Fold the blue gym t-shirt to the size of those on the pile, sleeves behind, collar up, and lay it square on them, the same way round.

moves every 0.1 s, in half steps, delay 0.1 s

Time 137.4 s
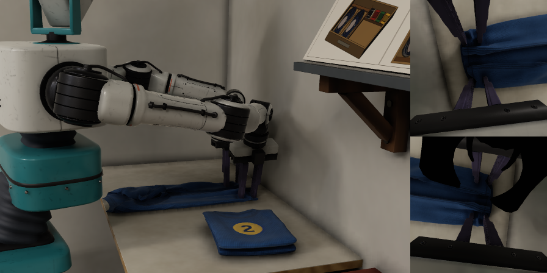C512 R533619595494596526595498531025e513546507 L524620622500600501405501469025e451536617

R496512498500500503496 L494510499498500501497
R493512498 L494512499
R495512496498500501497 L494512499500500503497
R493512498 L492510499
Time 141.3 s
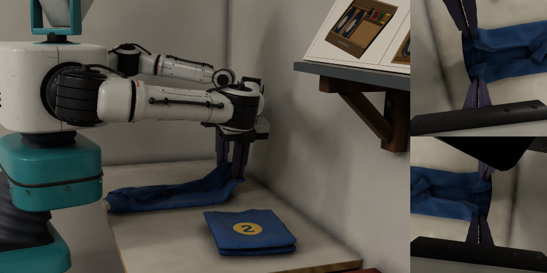C512 R525603591492597524595500531003e517539501 L516603621500600500405500470004e442525629

R484478495502500499500 L484478495
R484478495 L482478496
R482478493 L482478496
R480478493 L481478494499500498500
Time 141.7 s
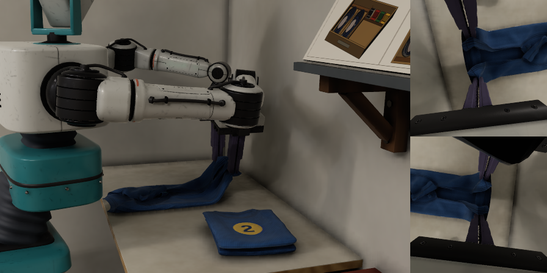C512 R522598589493597525595499530003e518537498 L512598620499600500405500470004e439521632

R478478494 L478478494
R477478492 L475478493
R476480491 L475478493
R476480491 L475480493
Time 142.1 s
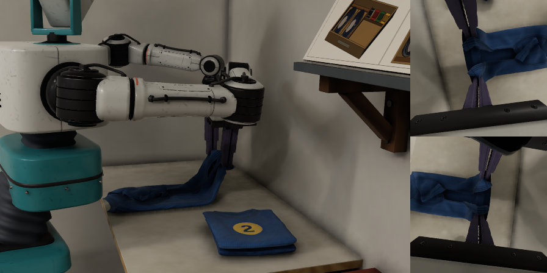C512 R517593588493597525595499530003e519535496 L507593618501600500405501470004e434518635

R473478490 L472478493e481480511
R470478490 L470478492e478476511
R469478491 L467478489e477482512
R467480489 L467480489
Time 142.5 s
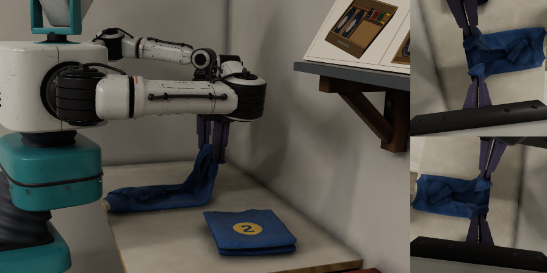C512 R510588585493597525595499530003e520533494 L501589616501600500405501470004e429514638

R467480489 L467480489
R466484488 L467482489
R466486488 L466486490
R467490489 L466490490
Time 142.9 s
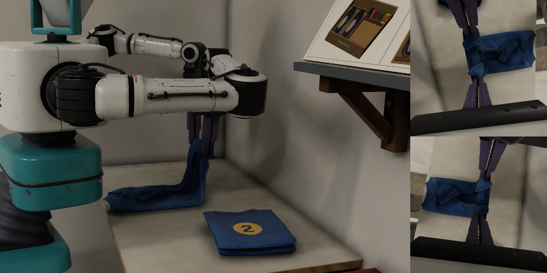C512 R503584583493597525595499530003e520531493 L493584614501600500405501470004e424511641

R467492489 L467492489
R467496489 L467496489
R467500489 L467500489
R467502489 L469502491
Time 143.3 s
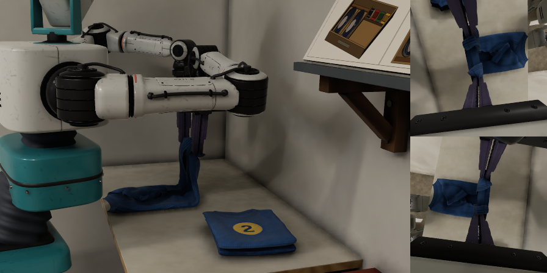C512 R496583581493597525595499530003e521530492 L486583612501600500405501470004e419510644

R469502491 L469502491e480492507
R469504491 L469502491
R470506490 L469504491
R471506491 L471506491
